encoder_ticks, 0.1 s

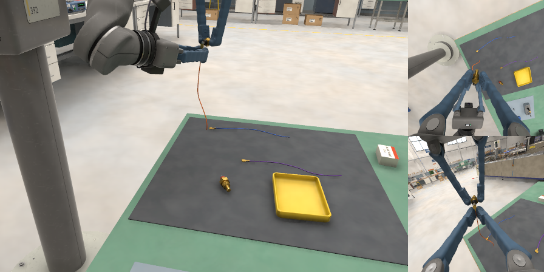R joints 117 -18 141 123 68 145 153, 546 -184 206, 61 76 -21, 76 -64 -9, 2. L joints 98 -17 -77 41 135 -127 -27, 568 -163 237, -4 -5 -100, 77 -64 0, 16. Camera 582 -906 365, -3 89 -46, 100 4 3
3379,1848,3651,3442,2825,3702,3792,2,3159,1860,1167,2515,3586,608,1745,16

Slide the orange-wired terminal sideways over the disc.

3385,1847,3654,3448,2844,3688,3752,0,3159,1860,1167,2515,3586,608,1746,0
